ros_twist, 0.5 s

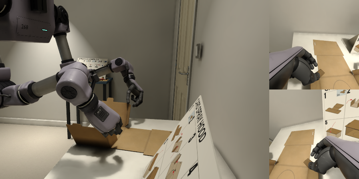R 491 -158 118, -16 69 -70, 92 -15 -36, 18, tips 15 30 124, 22 63 125, 5 63 125, -11 40 66, -27 38 59. L 491 162 119, -17 -69 -71, -92 -14 36, 18, tips 15 -30 124, 22 -64 125, 5 -63 125, -11 -40 65, -27 -37 59. Base. Camera 707 -772 385, -21 96 -20, 98 22 3

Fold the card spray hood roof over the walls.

right_twist: {linear: {x: -0.001, y: -0.003, z: 0.049}, angular: {x: 0.00, y: 0.00, z: 0.00}}
right_gripper: {position: 0.018}
right_thumb: {thumb_x: 0.000, thumb_y: 0.000, thumb_z: 0.000}
right_index: {index_x: 0.000, index_y: 0.000, index_z: 0.000}
right_middle: {middle_x: 0.000, middle_y: 0.000, middle_z: 0.000}
right_ring: {ring_x: 0.000, ring_y: 0.000, ring_z: 0.000}
right_little: {little_x: 0.001, little_y: -0.001, little_z: 0.002}
left_twist: {linear: {x: 0.001, y: 0.003, z: 0.050}, angular: {x: 0.00, y: 0.00, z: 0.00}}
left_gripper: {position: 0.019}
left_thumb: {thumb_x: 0.000, thumb_y: 0.000, thumb_z: 0.000}
left_index: {index_x: 0.000, index_y: 0.000, index_z: 0.000}
left_middle: {middle_x: 0.000, middle_y: 0.000, middle_z: 0.000}
left_ring: {ring_x: 0.001, ring_y: 0.000, ring_z: 0.002}
left_little: {little_x: 0.000, little_y: 0.000, little_z: 0.000}
cmd_vel: {linear: {x: 0.000, y: 0.000}, angular: {z: 0.000}}
